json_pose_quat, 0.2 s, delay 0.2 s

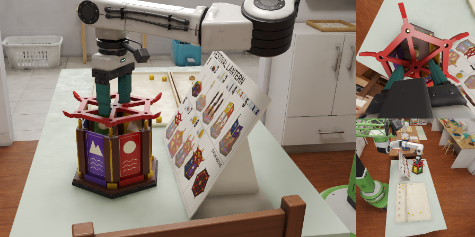R 760 138 186, 0 0 -100, -61 -79 0, 67. Base. Camera 767 1096 557, -15 -91 -39, -99 15 2
{"arm": {"position": [0.760, 0.138, 0.186], "rotation": [0.000, -0.947, 0.321, -0.001], "gripper": 0.067}, "base": [0.000, 0.000, 0.000]}

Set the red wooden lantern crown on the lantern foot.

{"arm": {"position": [0.760, 0.139, 0.172], "gripper": 0.027}}
